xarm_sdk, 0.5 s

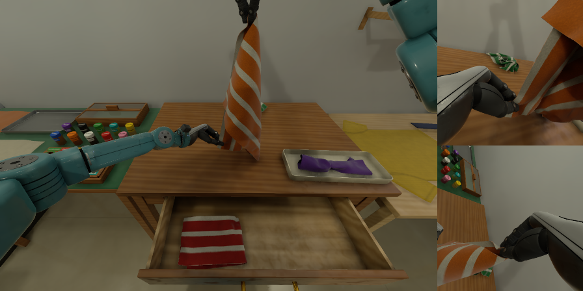R 633 -66 1285, 34 -20 -92, 76 63 14, 0, tips 16 39 126, 22 51 126, 6 50 125. L 642 -9 908, -10 -86 -50, -99 11 0, 0, tips 14 -40 124, 22 -50 125, 4 -48 126. Base. Head 0 42. Camera 176 0 1309, 74 0 -67, 0 -100 0
right.set_servo_cartesian([632.8, -66.5, 1284.8, 171.6, 21.6, 126.7])
right.set_gripper_position(0)
right.move_thumb(15.9, 38.9, 125.6)
right.move_index(22.2, 50.9, 125.9)
right.move_middle(6.0, 50.1, 125.2)
left.set_servo_cartesian([642.1, -8.9, 907.5, 179.8, -60.3, -96.3])
left.set_gripper_position(0)
left.move_thumb(13.7, -40.4, 124.4)
left.move_index(21.6, -49.6, 125.4)
left.move_middle(4.0, -48.0, 125.9)
base.move(0.0, 0.0, 0.0)
head.move(0.1, 42.1)

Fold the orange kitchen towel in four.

right.set_servo_cartesian([632.8, -66.5, 1285.0, 171.6, 21.6, 126.7])
right.move_thumb(19.4, 72.9, 108.8)
right.move_index(18.3, 28.7, 114.8)
right.move_middle(5.2, 40.2, 119.8)
left.set_servo_cartesian([641.9, -9.0, 906.7, 179.8, -60.3, -96.2])
left.set_gripper_position(4)
left.move_thumb(18.7, -70.7, 110.1)
left.move_index(19.0, -29.4, 115.5)
left.move_middle(5.1, -36.5, 119.7)
base.move(0.0, -0.1, 0.0)
